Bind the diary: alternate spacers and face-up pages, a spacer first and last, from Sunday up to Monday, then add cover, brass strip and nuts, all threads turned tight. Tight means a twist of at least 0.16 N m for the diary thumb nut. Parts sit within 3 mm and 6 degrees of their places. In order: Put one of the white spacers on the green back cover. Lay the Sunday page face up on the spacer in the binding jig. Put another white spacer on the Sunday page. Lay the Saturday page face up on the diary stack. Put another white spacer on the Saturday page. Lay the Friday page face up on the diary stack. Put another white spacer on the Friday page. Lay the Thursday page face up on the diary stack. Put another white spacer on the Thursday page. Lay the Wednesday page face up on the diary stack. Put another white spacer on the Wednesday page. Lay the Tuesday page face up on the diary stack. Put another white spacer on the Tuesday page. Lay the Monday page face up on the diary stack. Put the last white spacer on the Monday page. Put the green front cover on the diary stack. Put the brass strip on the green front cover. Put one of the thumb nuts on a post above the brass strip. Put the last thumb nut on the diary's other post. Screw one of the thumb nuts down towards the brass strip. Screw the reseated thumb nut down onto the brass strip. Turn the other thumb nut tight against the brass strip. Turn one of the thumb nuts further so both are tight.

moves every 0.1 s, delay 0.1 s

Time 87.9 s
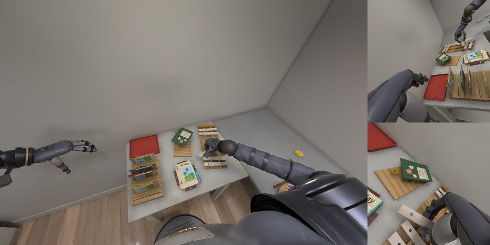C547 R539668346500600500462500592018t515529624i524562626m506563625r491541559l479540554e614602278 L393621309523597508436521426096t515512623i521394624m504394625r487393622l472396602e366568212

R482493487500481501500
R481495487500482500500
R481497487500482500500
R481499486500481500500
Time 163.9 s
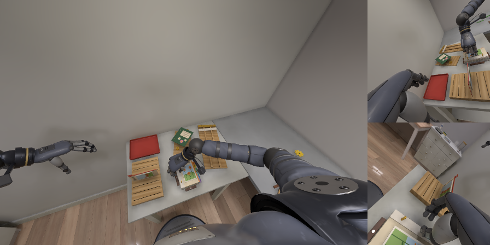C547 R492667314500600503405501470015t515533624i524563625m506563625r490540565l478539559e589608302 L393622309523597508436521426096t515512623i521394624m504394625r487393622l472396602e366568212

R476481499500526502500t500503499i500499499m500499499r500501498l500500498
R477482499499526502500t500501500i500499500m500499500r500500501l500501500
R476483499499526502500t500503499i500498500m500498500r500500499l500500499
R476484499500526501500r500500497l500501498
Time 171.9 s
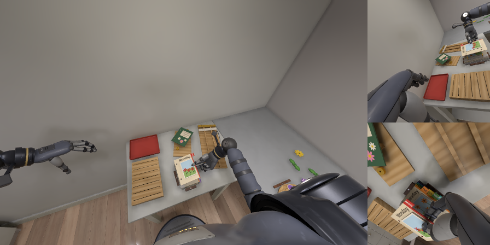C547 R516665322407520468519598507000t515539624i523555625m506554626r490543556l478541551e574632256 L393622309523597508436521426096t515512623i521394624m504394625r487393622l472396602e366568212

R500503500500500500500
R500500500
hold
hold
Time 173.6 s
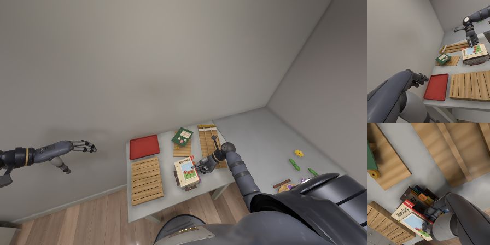C547 R516673322407518468516598509000t515539624i523555625m506554626r490543556l478541551e573632256 L393622309523597508436521426096t515512623i521394624m504394625r487393622l472396602e366568212

R500503500502500495500t500510497i499495498m500494497
R500502500503500491500t500504499i500498499m500498499
R499500499503500488500t500499500i500501500m499501500
R499499499504501485500t500499500i500502500m499502500
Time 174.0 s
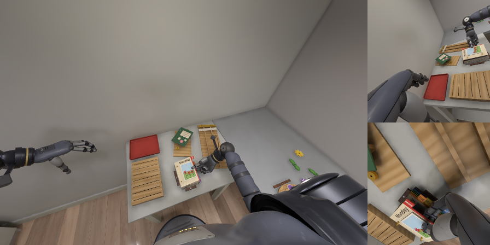C547 R516674322409526469523597511002t515538625i523555625m506554626r490543556l478541551e573632255 L393622309523597508436521426096t515512623i521394624m504394625r487393622l472396602e366568212

R499498499504501484500t500498500i500503500m499503500
R499498500504501486500t500497500i500504500m500504500
R500498500503501488500
R504500501502500491500m500503500r500498504l500500503
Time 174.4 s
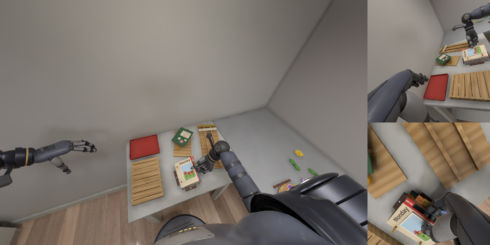C547 R516674322416547472544588516008t515535625i524558625m505558626r490543556l478541551e574632255 L393622309523597508436521426096t515512623i521394624m504394625r487393622l472396602e366568212

R508501503502500493500m500502500r500499503l500499503
R511502504501500494500r500498506l501498506
R510502503501500495500r500499504l500499504
R506501502r500500504l500500503
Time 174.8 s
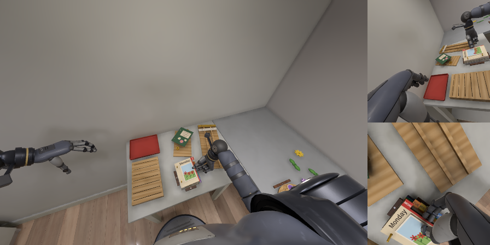C547 R519675323422557474554582518012t515534625i524560625m506561626r490542560l478540555e575632256 L393622309523597508436521426096t515512623i521394624m504394625r487393622l472396602e366568212

Rr500500502l500500502
R500500500r500500502
Rr500500502
R501499500r500500502l501500501
R507495502r500499501
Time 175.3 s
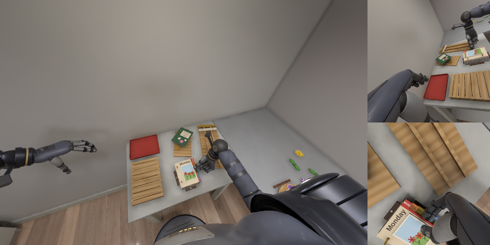C547 R521675324423559474556581519012t515534625i524560625m506561626r490541565l478540558e576631257 L393622309523597508436521426096t515512623i521394624m504394625r487393622l472396602e366568212

R513490506501499499500t500496500i500504500m501503499
R517486515503494496500t500491500i500508500m501507499
R518484526506488492500
R514486533508483489500
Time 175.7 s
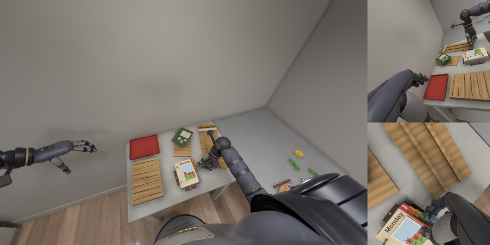C547 R526672327426561473557579522019t515530625i524564625m506564625r490540566l479540559e579630260 L393622309523597508436521426096t515512623i521394624m504394625r487393622l472396602e366568212

R509489535509480488500
R507490535510479487500i500501500
R507490534511479486500
R507490535511479487500
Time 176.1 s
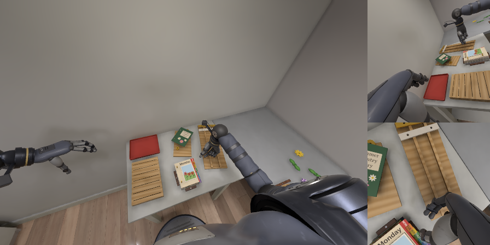C547 R531667341447577464560564548028t515525625i524568625m507568625r490540566l479540559e582626276 L393622309523597508436521426096t515512623i521394624m504394625r487393622l472396602e366568211

R508492536511479488500
R509495539512479489500
R510499542513479491500
R511503545513479494500
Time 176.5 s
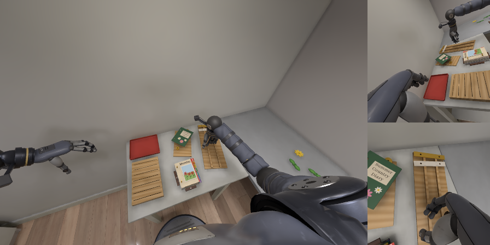C547 R536664357474590465550543575028t515525625i524569625m507568625r490540566l479540559e583620290 L393622309523597508436521426096t515512623i521394624m504394625r487393622l472396602e366568212

R512506547514479496500
R513508548514479497500
R513508548514480497500
R513509548514480497500
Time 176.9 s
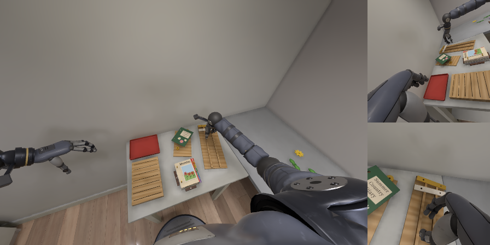C547 R541667377491597478525524594028t515525625i524569625m507568625r490540566l479540559e585615297 L393622309523597508436521426096t515512623i521394624m504394625r487393622l472396602e366568212

R513510547514480498500
R512514542512482498500
R509517534510486499500
R504520519506492500500
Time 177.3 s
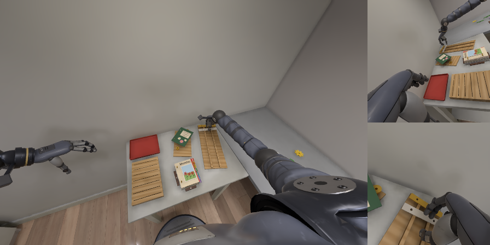C547 R547671398499600495497505600028t515525625i524569625m507568625r490540566l479540559e582610304 L393622309523597508436521426096t515512623i521394624m504394625r487393622l472396602e366568212

R501520506
R499513500501500500500
hold
hold
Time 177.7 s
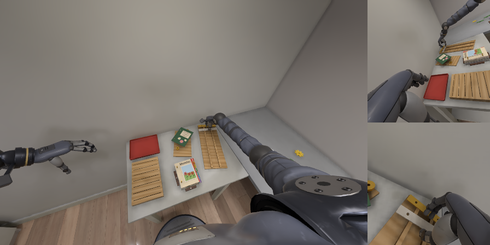C547 R549678403500600500490500600028t515525625i524569625m507568625r490540566l479540559e578610306 L393622309523597508436521426096t515512623i521394624m504394625r487393622l472396602e366568212

hold
hold
R499506500500499500500
R499511501
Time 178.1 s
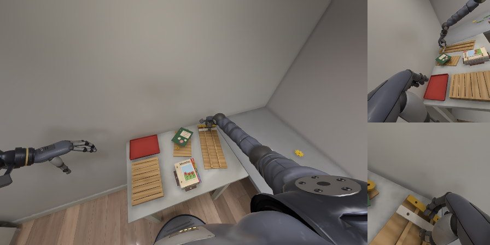C547 R549679403500600500490500600028t515525625i524569625m507568625r490540566l479540559e578610306 L393622309523597508436521426096t515512623i521394624m504394625r487393622l472396602e366568212

R499513501500499501500
R499511500
R500509499
R500506498
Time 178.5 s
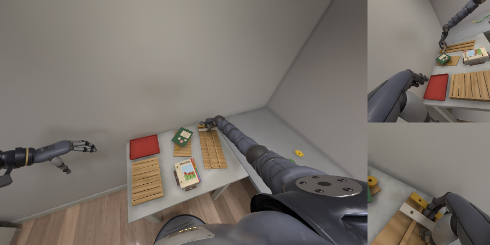C547 R548684403499600500489500599028t515525625i524569625m507568625r490540566l479540559e576611307 L393622309523597508436521426096t515512623i521394624m504394625r487393622l472396602e366568212

hold
hold
hold
Rt500506500i500492500m500493501
Ri500490500m500490500
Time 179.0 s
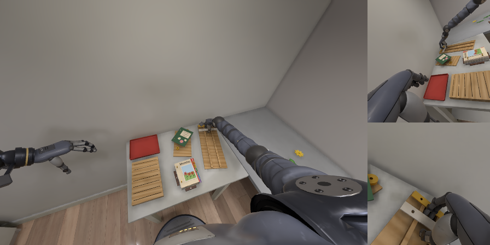C547 R548685403499600500489500599028t515525625i524569625m507568625r490540566l479540559e575611307 L393622309523597508436521426096t515512623i521394624m504394625r487393622l472396602e366568212

R501500500t500506500i500495500m500495500
Rt500501500
Rt501507498i500499499m499498499r500500499l500500499
Rt501507498i499497499r500500497l500500497
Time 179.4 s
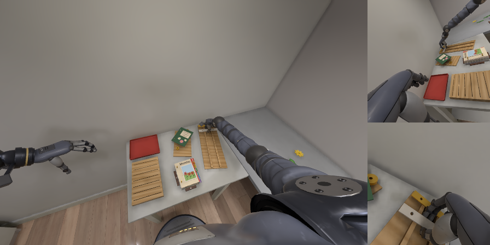C547 R548685403499600500489500599019t515528625i524562626m507562626r490540566l479540559e575611307 L393622309523597508436521426096t515512623i521394624m504394625r487393622l472396602e366568212

Rt501508498i499496499m500496499
Rt500507498r500500497l500500498
Rr500500497l500500498
Rl500501498
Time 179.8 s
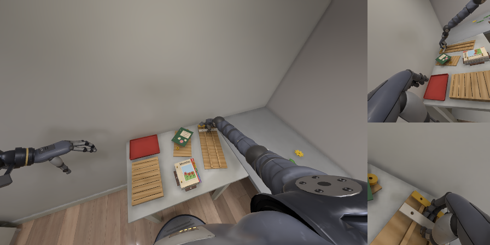C547 R548685403499600500489500599017t515529624i523562625m507562626r490540562l479540556e575611307 L393622309523597508436521426096t515512623i521394624m504394625r487393622l472396602e366568212

hold
R500495500r500501499l500501499
R499486499
R496478493500496500500
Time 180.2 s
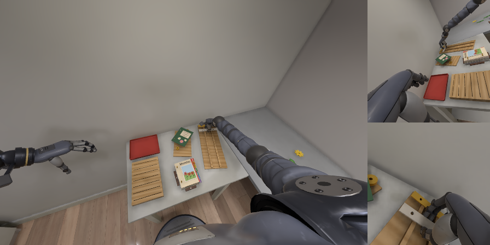C547 R548684403499600500489500599017t515529624i523562625m507562626r490541560l478541554e576611307 L393622309523597508436521426096t515512623i521394624m504394625r487393622l472396602e366568212

R490475481500489500500r499501499e527497489
R484476472500484500500e531496486
R481478468500482500500
R480481466499481500500
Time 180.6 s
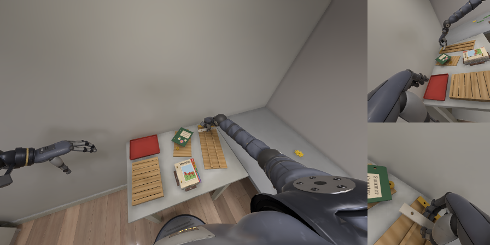C547 R543674395500600501472499596017t515529624i523562625m507562626r490541559l478541554e585610302 L393622309523597508436521426096t515512623i521394624m504394625r487393622l472396602e366568212

R480483466499480500500
R480486467500480500500
R480490467500481501500
R480493467499481501500
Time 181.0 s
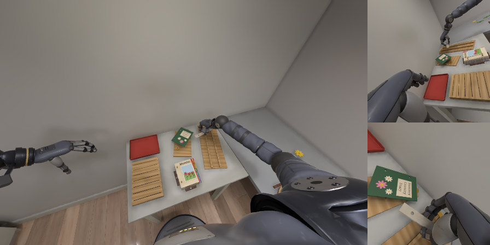C547 R535667380500600501446499584017t515529624i523562625m507562626r490541559l478541554e595608297 L393622309523597508436521426096t515512623i521394624m504394625r487393622l472396602e366569212

R481495467499481500500
R481498467500481500500
R480500467500481500500
R480500467499481500500
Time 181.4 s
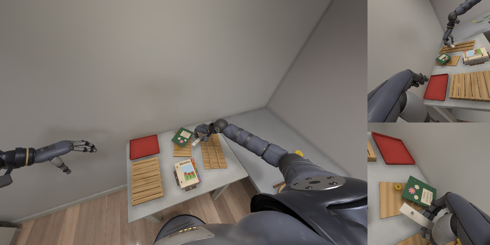C547 R526665366500600501425500566017t515529624i523562625m507562626r490541559l478541554e600606295 L393622309523597508436521426096t515512623i521394624m504394625r487393622l472396602e366568212

R480500467499481501500
R481500468500481501500
R481501467500481500500t501506499m499495498
R480500467499481500500
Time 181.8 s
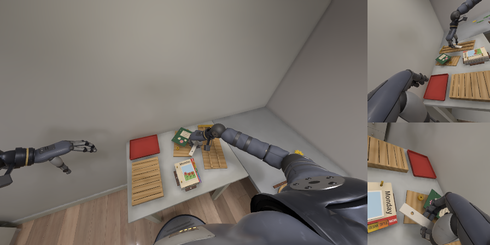C547 R518665352500600501409499542017t515529624i523562625m507562626r490541559l478541554e602605294 L393622309523597508436521426096t515512623i521394624m504394625r487393622l472396602e366568212

R480500467499481500500
R480500468500481500500
R480500468500481500500
R480500467500481500500
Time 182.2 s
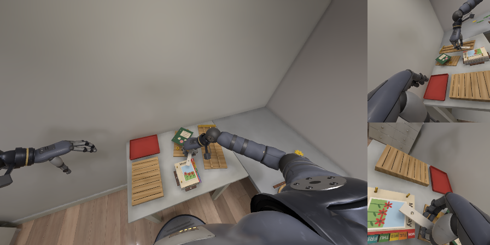C547 R509665338500600501401500515018t515529625i523562625m506561625r490541559l478541554e600606295 L393622309523597508436521426096t515512623i521394624m504394625r487393622l472396602e366568212

R481501467500481500500
R481501467499481500500
R480500467499481500500
R482503471500483500500
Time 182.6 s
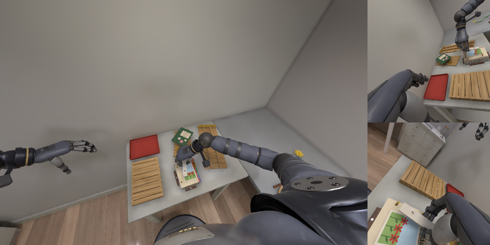C547 R501666324500600500401500486018t515529625i523562625m506561625r490541559l478541554e596608297 L393622309523597508436521426096t515512623i521394624m504394625r487393622l472396602e366568212

R485508475500486501500
R490512483499490500500
R496516492499495500500
R499513499t499507498m500497498
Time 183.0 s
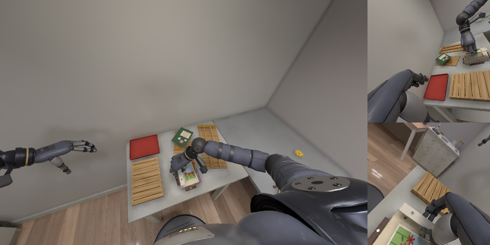C547 R495669314500600500405500468018t515529625i523562625m506561625r490541559l478541554e591611297 L393622309523597508436521426096t515512623i521394624m504394625r487393622l472396602e366568212

R501507500
hold
hold
hold
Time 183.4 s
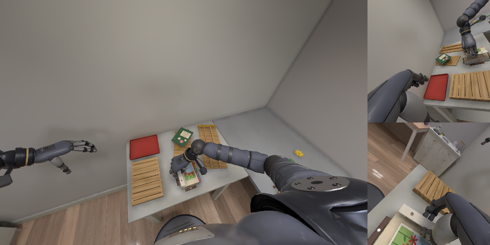C547 R495672314500600500405500468018t514529624i523561625m506561625r490541559l478541554e590612297 L393622309523597508436521426096t515512623i521394624m504394625r487393622l472396602e366568212

R500501501499501499500
R500503501497501499500
R499505500
R499505500
R500503500
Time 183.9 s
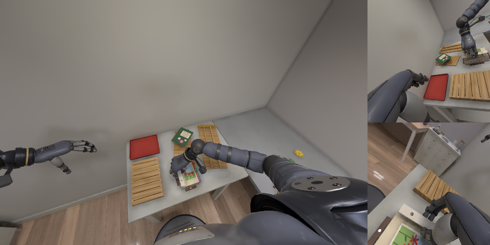C547 R495673314501600497405500469018t514529624i523561625m506561625r490541559l478541554e589612297 L393622309523597508436521426096t515512623i521394624m504394625r487393622l472396602e366568212

hold
hold
R500501499499500500500
R499502499
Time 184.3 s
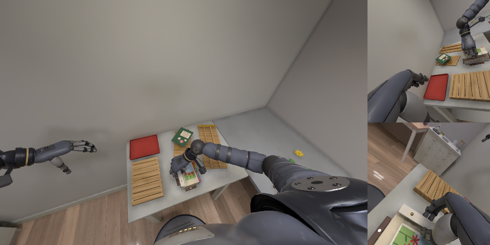C547 R495674314500600497405499469018t514529624i523561625m506561625r490541559l478541554e589613297 L393622309523597508436521426096t515512623i521394624m504394625r487393622l472396602e366568212

hold
hold
hold
R500503500
R500505500t501505499i500498499m500498499
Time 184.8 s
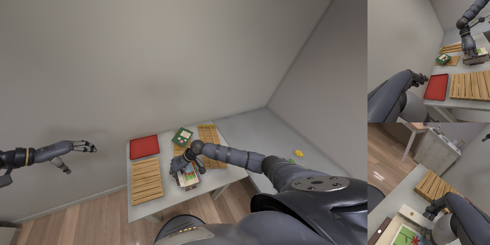C547 R495675314500600496405499469018t514529624i523561625m506561625r490541559l478541554e588613297 L393622309523597508436521426096t515512623i521394624m504394625r487393622l472396602e366568212

Rt500502500i500499500m500499500
Rt500499500i500501500m500501500
Rt500498500i500502500m500502500
Rt500497500i500504500m500503500
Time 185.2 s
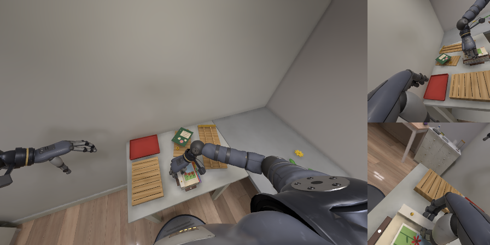C547 R495676314500600496405499469020t514527625i523562625m506563625r490541559l478541554e588613297 L393622309523597508436521426096t515512623i521394624m504394625r487393622l472396602e366568212

Rt500496500i500504500m500504500
Rt501498500i500504500m500504500r500500502l500500502
Ri500503500m500503500
Rm500502500
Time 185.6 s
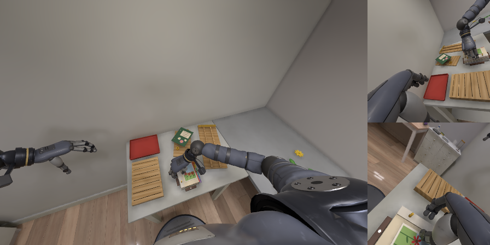C547 R495676314500600496405499469028t514524625i524567625m506567625r490541560l478541555e588613297 L393622309523597508436521426096t515512623i521394624m504394625r487393622l472396602e366568212

Rr500500502l500500502
hold
Rr500500502
Rr500500502l501500501
R500499500r500500502
R500493500l501499501
R501485500t500505500i500496500m500496500r500499502l501498502
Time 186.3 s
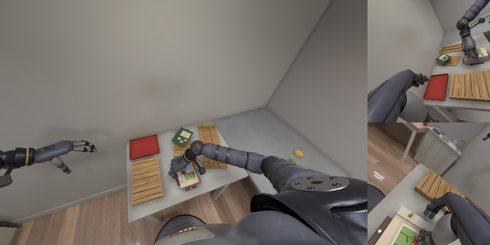C547 R495676314501600496405499469029t515524624i524568625m506569625r490541564l478541558e588613297 L393622309523597508436521426096t515512623i521394624m504394625r487393622l472396602e366568212

R501481500t500506500i500495500m500495500
R500482500t500505500i500495500m500495500
R500489500t500505500i500495500m500495500
Rt501504499i500498499m500498499r500500499l500500499
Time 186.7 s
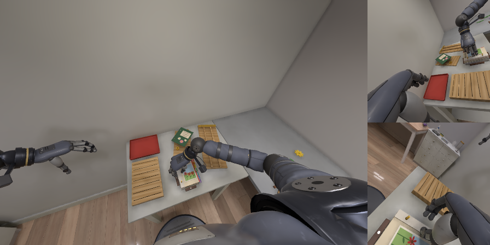C547 R495669314500600496405499469019t515530625i524564625m506564625r490540566l479539560e590611298 L393622309523597508436521426096t515512623i521394624m504394625r487393622l472396602e366568212

Rt500502500i500498500m500498500r501500500l500500499
Rt500503499i500498500m500498500r500500499
Rt500498500i500501500m500500501r500500498l500500499
Rt500490502i501512501m500505501r500500499
Rt499472502i501534499m500521501r499501514l501499504
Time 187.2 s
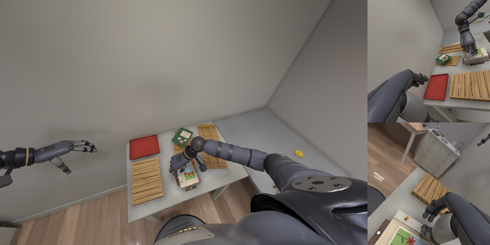C547 R495668314501600496405499469012t515534624i524560625m506560625r490540565l479539559e590611298 L393622309523597508436521426096t515512623i521394624m504394625r487393622l472396602e366568212

Rt498451495i501554490m499548495r497522542l500506529
Rt499445483i497552482m498558484r496565546l495539546
Rt501460481i496531485m498541485r498585521l492581522
Rt500480486m499518490r501559499l491578492
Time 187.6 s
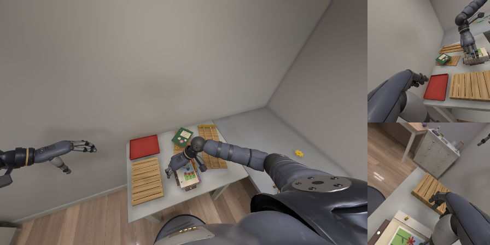C547 R495668314501600496405499469096t514484621i524615617m505608621r487564609l478547592e590611298 L393622309523597508436521426096t515512623i521394624m504394625r487393622l472396602e366568212

Rt501493494i499506496m499509494
Rt501498497r500511494l499510491
Rt501499499l500502497
R500499500m500501499
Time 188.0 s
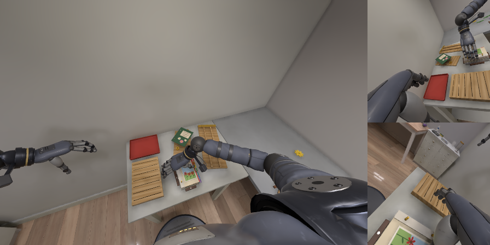C547 R495668314500600496405499469096t515464607i521629608m504629609r488625607l470623586e590611298 L393622309523597508436521426096t515512623i521394624m504394625r487393622l472396602e366568212

Re501503502 L500499500e499500500
Re502507503 Le499503499
Re502509504 Le499508498
Rl499503497e502510504 Le499511498
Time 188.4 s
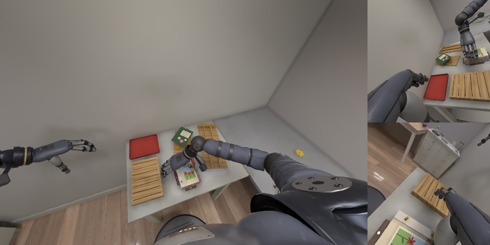C547 R495666314501600496405499469096t515464606i521630607m504630608r487631604l470622586e590610299 L393620309523597508436521426096t515512623i521394624m504394625r487393622l472396602e366567212

Re502512504 Le499512498
Re502514505 Le499513499
Re502515505 Le499515499
Re502515505 Le499516499
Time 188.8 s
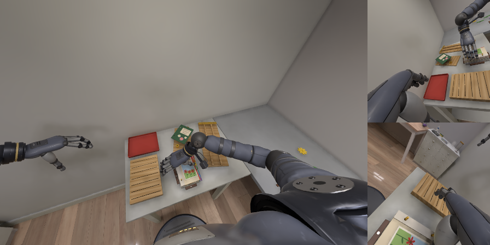C547 R495659314500600496405499469096t515464606i521630607m504630608r487631604l469625583e591608300 L393613309523597508436521426096t515512623i521394624m504394625r487393622l472396602e365565211

Re501515506 Le499516499
Re501515506 Le499516500
Re500514505 Le500515500
Re500511504 L500500500e500513500
